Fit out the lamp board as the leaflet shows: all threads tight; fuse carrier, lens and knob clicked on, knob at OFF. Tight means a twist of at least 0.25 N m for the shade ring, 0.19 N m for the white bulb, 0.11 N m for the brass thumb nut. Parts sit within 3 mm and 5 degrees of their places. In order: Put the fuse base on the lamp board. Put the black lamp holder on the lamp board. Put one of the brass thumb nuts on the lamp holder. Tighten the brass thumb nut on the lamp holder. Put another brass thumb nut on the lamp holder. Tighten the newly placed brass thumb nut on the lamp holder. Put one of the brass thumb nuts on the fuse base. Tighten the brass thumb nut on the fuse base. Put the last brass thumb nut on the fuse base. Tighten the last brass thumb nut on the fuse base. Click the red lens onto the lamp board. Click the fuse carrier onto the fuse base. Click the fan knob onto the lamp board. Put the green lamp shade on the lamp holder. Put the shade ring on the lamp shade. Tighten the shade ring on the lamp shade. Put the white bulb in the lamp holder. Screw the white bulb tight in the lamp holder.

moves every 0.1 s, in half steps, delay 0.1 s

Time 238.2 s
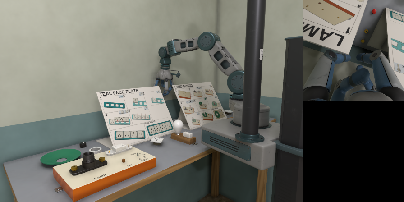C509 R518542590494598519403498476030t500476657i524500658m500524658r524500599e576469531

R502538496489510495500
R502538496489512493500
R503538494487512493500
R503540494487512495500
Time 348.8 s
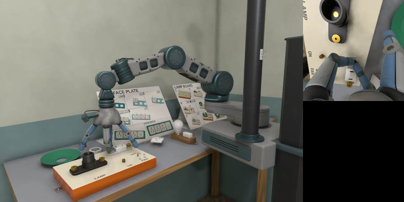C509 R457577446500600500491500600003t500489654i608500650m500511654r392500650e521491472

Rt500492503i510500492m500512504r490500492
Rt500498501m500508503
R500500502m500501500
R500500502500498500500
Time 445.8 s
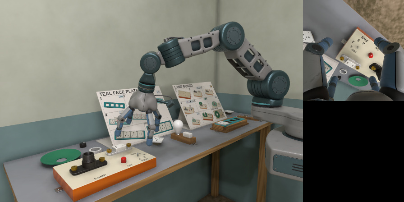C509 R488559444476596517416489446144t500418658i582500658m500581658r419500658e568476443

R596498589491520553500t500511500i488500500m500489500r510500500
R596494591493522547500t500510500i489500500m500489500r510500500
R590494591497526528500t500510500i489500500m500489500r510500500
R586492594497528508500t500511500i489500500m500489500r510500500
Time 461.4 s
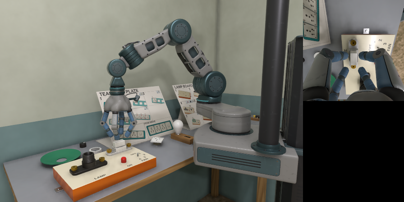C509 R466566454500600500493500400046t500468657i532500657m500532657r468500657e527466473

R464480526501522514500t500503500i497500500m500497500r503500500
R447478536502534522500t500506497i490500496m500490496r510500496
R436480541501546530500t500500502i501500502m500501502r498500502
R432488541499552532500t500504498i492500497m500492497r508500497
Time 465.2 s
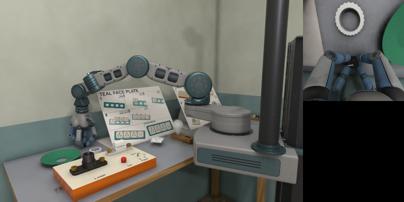C509 R414590494492599509400492497028t500477657i523500657m500523657r476500657e486499480

Rt500509496i488500495m500485493r514500494
Rt500510496i486500494m500484492r515500493
Ri485500493m500483491r516500492
Rt500511495
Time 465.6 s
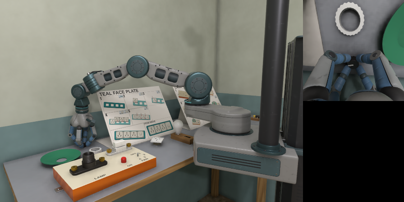C509 R414590494492599509400492497027t500477657i523500656m500522657r477500657e486499480

R500496500
R502492500
R505482493
R510472485500498502500
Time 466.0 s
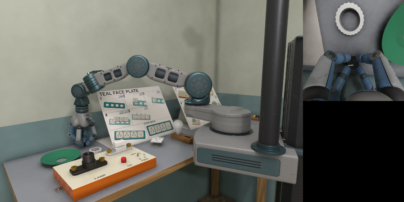C509 R414589494492599509400492497027t500477657i522500656m500522657r477500657e487499480

R517464470501494508500
R528458455504486518500
R536454444507478529500
R543452433508470539500e611432486
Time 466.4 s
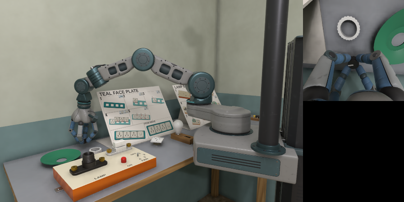C509 R417582488485598510401485492027t500477657i522500656m500522657r477500657e494490479

R551454428511466545500t500513494i482500492m500480490r519500491
R555456426513464545500t500514493i480500490m500477488r521500489
R560456423516460537500t500513494i482500491m500480489r519500490
R571454426518458522500t500514493i480500490m500478488r521500489
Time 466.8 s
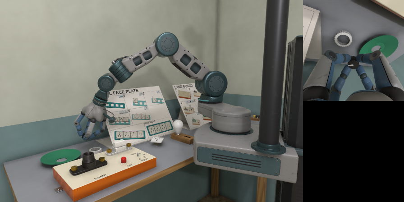C509 R427572473452587511415458467026t500477656i522500656m500522657r477500657e518476475

R584456433521456508500t500516492i478500488m500475486r524500487
R593462444524456498500i477500488
R600474453525456489500m500474486
R602486457522458480500i477500487m500474485
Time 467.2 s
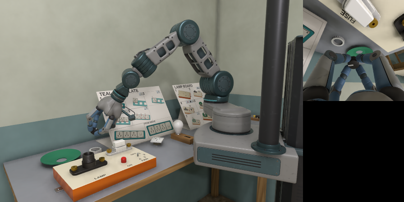C509 R444562459441581506435458436026t500477656i522500656m500522657r477500656e537466471

R598496460517460468500
R590504460512462459500e527488507
R588508461507462451500
R592512458503464447500
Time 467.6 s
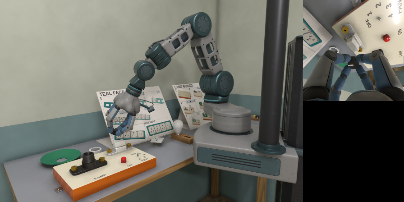C509 R465561450457590501452478415026t500477656i522500656m500522657r477500657e547460472

R582514461501468456500
R565512469499476470500
R544508481498486482500
R521504492
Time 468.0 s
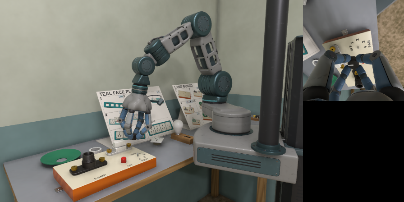C509 R483563442485599496469491405026t500477656i522500656m500522657r477500657e547459473

R504502498t500514493i480500490m500477487r521500489
Rt500511495i485500493m500481491r517500492
hold
R500512500500498498500
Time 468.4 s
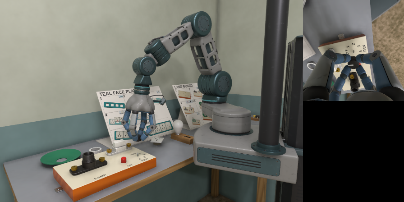C509 R486564441488599495471492405026t500477656i522500656m500522657r477500657e547459472

R500534500500494498500m500481490
R500548500500492500500
R500550500500492500500t500512494i483500492m500480489r518500491
R500542500t500514493i481500490m500477487r521500489
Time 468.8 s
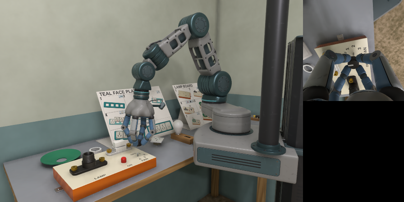C509 R486570441489599495474492404026t500477656i522500656m500522657r477500657e543461471

R500534500t500515493i478500489m500475486r523500488
R500526500t500514493i480500490m500477487r521500489
R500520500t500511495i484500492m500481490r517500492
R500514500
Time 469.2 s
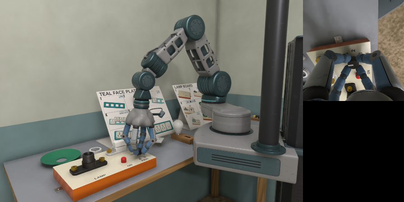C509 R486578441490599494476492403026t500477656i522500656m500522657r477500657e539463469

hold
hold
R500506500
R500512500
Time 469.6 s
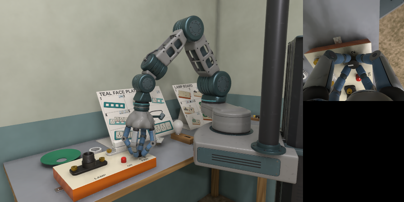C509 R486580441490599494476492403026t500477656i522500656m500522657r477500657e538464468

R500514500t500512495i483500492m500479489r519500491
R500518500t500514493i480500490m500476487r522500489
R500522500t500517492i477500488m500473485r525500487
R500524500t500518491i474500485m500473484r527500484
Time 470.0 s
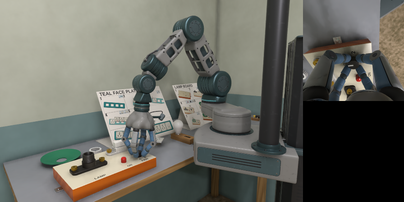C509 R486580440489599494476492403026t500477656i522500656m500522657r477500657e538464468

Rt500519491i473500484m500471483r529500483
R500522500t500519490i472500483m500470482r530500482
R500514500t500520489i471500482m500469480r531500481
R500504500i470500482m500468480
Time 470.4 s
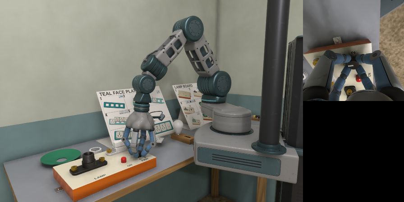C509 R486580440489599495476492403025t500478656i521500655m500522656r477500656e537464468

R500498500r532500480
R500494500t500521489i469500481m500467479
R500494500t500519490i472500483m500470482r529500482
R500494500t500520490i471500482m500469481r530500482
Rt500521489i469500481m500468480r531500481
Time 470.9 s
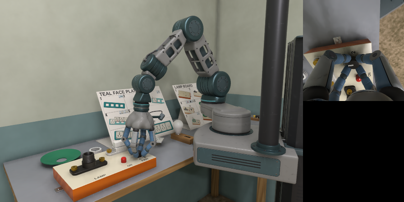C509 R486580440490599495476492403025t500478656i522500656m500522656r478500656e538464468

Rt500520489i470500481
R500494500
hold
R500500500t500520490i471500482m500469481r530500482
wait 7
Rt500519490i472500483m500470482r529500483
Rt500509496i486500493m500485493r515500493
Rt500499500i501500500m500501500r499500500
R500500500t500498500i502500500m500502500r498500500
Rt500496500i504500500m500504500r496500500
Rr497500500
hold
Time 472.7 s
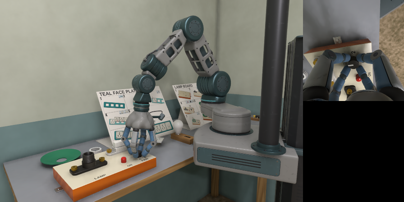C509 R486580440489599494476492403030t500475656i524500656m500524657r475500657e538464468

Rt500498500i503500500m500504500r497500500
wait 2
Ri501500501
Ri501500501
hold
Rt500498501i503500501m500502500r498500500
R498492500t500485501i518500501m500514500r486500500
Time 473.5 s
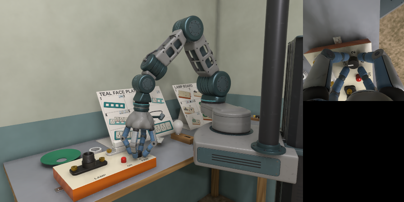C509 R486580440490599494476492403039t500472656i528500656m500530657r471500657e538464468

R496478500t500473501i535500500m500526500r474500500
R480454500501500506500t500464501i539500500m500535501r465500501
R458432502502500518500t500463500i538500499m500539500r461500500
R438418502504498534500t500463500i536500500m500540500r460500500
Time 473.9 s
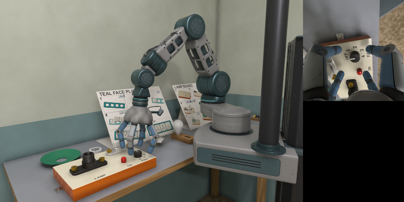C509 R483573441486599495476491403100t500439658i562500658m500558658r442500658e540462470

R426416504505498550500t500474499i521500501m500525500r475500500
R414424507508498555500t500486499i515500500m500517499r483500499
R403438512508498554500i506500499m500507499
R391464519508498537500
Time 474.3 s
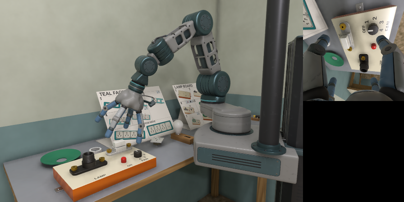C509 R465556442454589498481488403161t500407657i591500658m500592658r409500658e548458472

R384492526508498519500
R379514531507498505500
R377526531506498495500e402542488
R380530526504498477500e382554490
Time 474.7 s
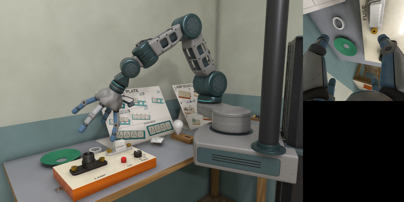C509 R440554448444583501484491402161t500407657i593500657m500594658r406500657e536462469

R386532524501498456500e356564489
R396530521500496446500
R411526517499498450500
R425522516497498456500
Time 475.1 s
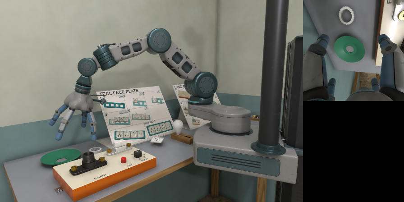C509 R420560452469595502484497401161t500407657i593500657m500594658r407500658e507475467

R433520515498498462500
R437520515499500470500
R459514510500500484500e431574477
Re475536493
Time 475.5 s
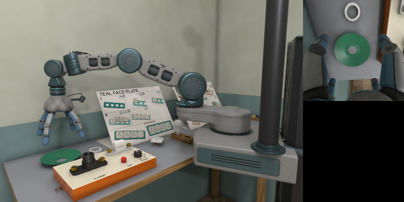C509 R405565455500600500485500401161t500407657i593500657m500594658r407500658e479494461

hold
hold
hold
hold
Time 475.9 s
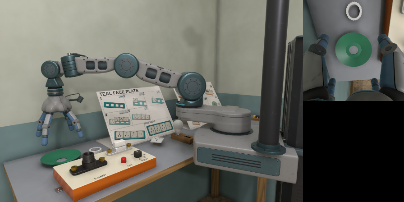C509 R404566456500600500486500401161t500407657i593500657m500594658r407500658e476498460

R500526502500502500500
R500556500
R500572500
R502572500
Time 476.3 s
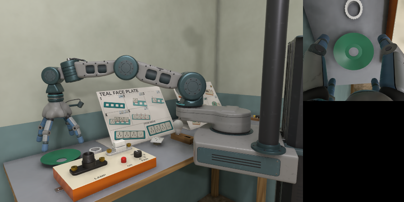C509 R404573456500600500485500401161t500407657i593500657m500594658r407500658e476500460

R500562500
R500550500
R500538500
R500530500
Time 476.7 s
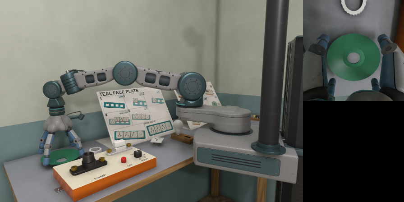C509 R404586456500600500485500401161t500407657i593500657m500594658r407500658e475505460

R500518500
hold
hold
hold
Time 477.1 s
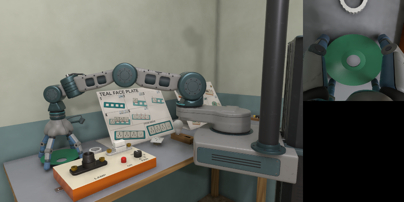C509 R404589456500600500485500401161t500407657i593500657m500594658r407500658e474507460

Rt500505500i494500500m500495500r505500500
hold
Rt500505500i495500500r505500500
Rt500504500i496500500m500496500r504500500
Rt500502501i496500501m500497501r503500501
Rt500511503i481500504m500482504r518500504
Rt500503500i495500501m500496501r505500501
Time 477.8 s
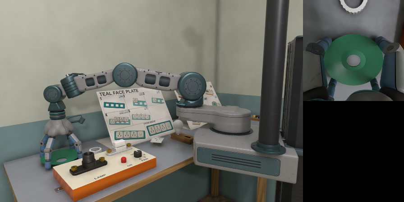C509 R404589456500600500485500401154t500414658i585500658m500587658r414500658e474507460

Rt500510501i484500503m500485503r516500503
Rt500518503i470500504m500472504r529500504
Rt500519503i468500503m500469504r532500504
Rt500515503i474500503m500475504r525500504
Rt500512502i479500503m500480503r521500503
Rt500510502i482500503m500483503r517500503
Rt500508502i485500503m500485503r515500503
Rt500507502i486500503m500487503r513500503
Rt500506502i488500503m500489503r512500503
R500494500
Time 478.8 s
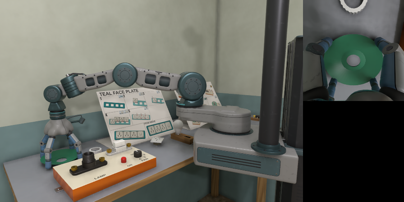C509 R404589456500600500485500401150t500416658i584500658m500585659r415500658e474507460

R502486500t500509502i485500503m500486503r515500503
R506472499t500512502i480500503m500481503r520500503
R514460497500502504500t500514502i477500503m500478503r523500503
R527444491501506512500e550440515
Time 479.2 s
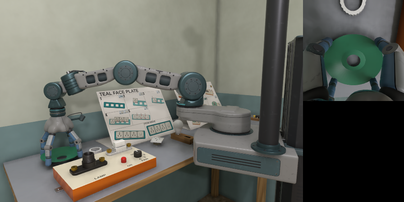C509 R405585456500600500484500401149t500417658i583500658m500584659r416500658e475505461

R543432486500510522500t500512503i479500503m500480504r520500504
R558424480499516532500t500510502i483500502m500484503r517500503
R570422473496518539500t500507502i487500502m500488503r513500503
R576424454493520533500r512500503
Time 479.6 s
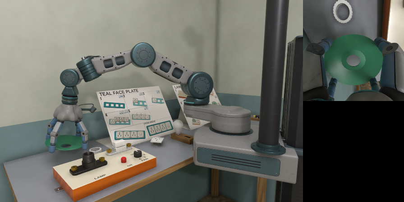C509 R414571452480598501475496403149t500417658i583500658m500584659r416500658e491488464

R578432436490522521500t500507502i488500503m500489503
R572448418490524499500m500488503
R567460411490524477500t500508502i485501503m500486503r515501503
R565474405492522461500t500511502i482501503m500483503r518501503e484502461
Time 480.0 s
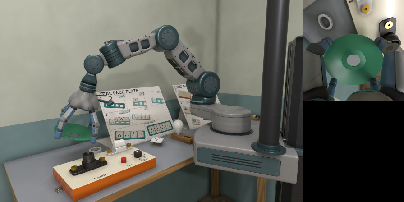C509 R430557438470595500459487410150t500416658i584500658m500585659r415500658e513473463

R565488405497520454500t500512502i480501503m500481503r520501503
R558504422500514462500i480501503
R543514445501508474500t500511502i482501503m500482503r518501503
R525512473503504486500t500509502i484501503m500485503r516501503
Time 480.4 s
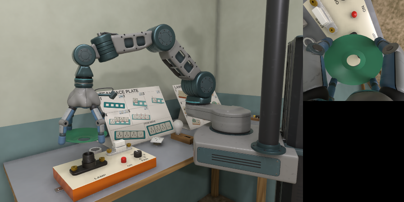C509 R443556420496600500445498416149t500417658i583500658m500584659r416500658e508474455

R509506491t500508502i486501503m500487503r514501503
Rt500507502i487501503m500488503r513501503
Rr512501503
R500502500t500508502i486501503m500487503r513501503
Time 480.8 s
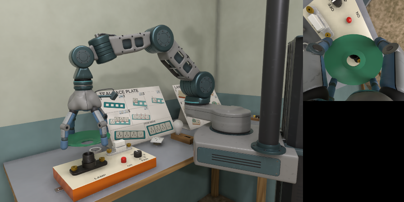C509 R445557418500600501444501417150t500416658i584500658m500585658r416500658e507475452

R502520498498500500500t500510502i483501503m500484503r516501503
R502542498t500511502i482501503m500482503r519501503
R500552500i481501503r519501503
R500548498i482501503m500483503r518501503
